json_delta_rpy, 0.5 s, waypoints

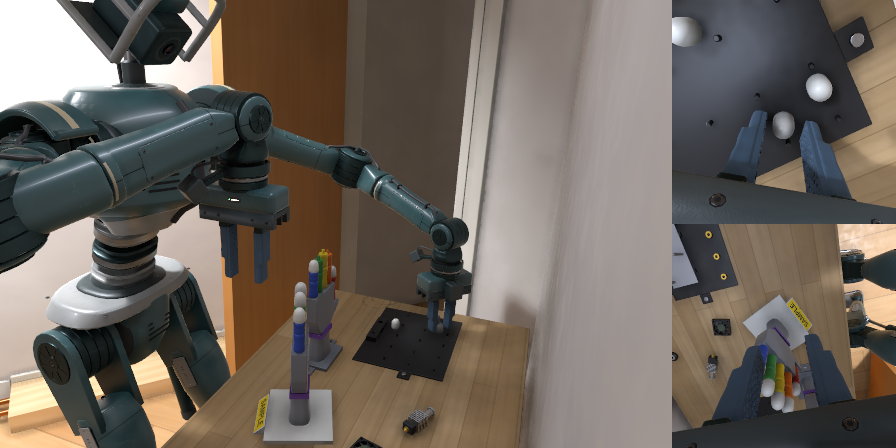R 360 -179 301, 0 0 -100, -100 -1 0, 35. L 554 288 26, 0 0 -100, 67 74 0, 30. Base. Camera 721 -747 596, -36 88 -32, 92 38 3

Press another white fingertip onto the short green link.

{"right": {"position": {"x": 0.2, "y": -0.2, "z": 0.1}}, "left": {"position": {"x": 0.1, "y": 0.8, "z": -6.6}, "rotation": {"roll": 0.0, "pitch": -0.1, "yaw": 0.0}, "grip": 0.00}, "base": {"forward": -0.2, "left": 0.0, "turn_left": 0.0}}
